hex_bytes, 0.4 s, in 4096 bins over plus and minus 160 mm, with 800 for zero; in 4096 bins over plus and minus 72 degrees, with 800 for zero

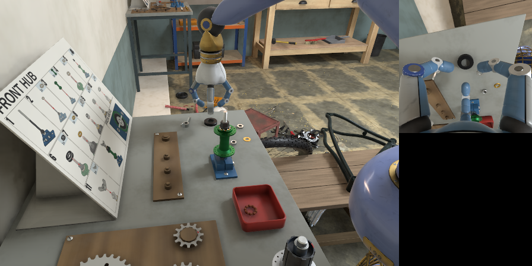R 30 401 785, 1 100 0, 84 -1 -54, 47, tips 0 -31 133, 27 16 133, -27 16 133. Base. Camera 451, -1 53 85, 100 1 0

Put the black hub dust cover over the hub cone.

7FC7FE8E9800800800AB5800800800800800800800800800800800800
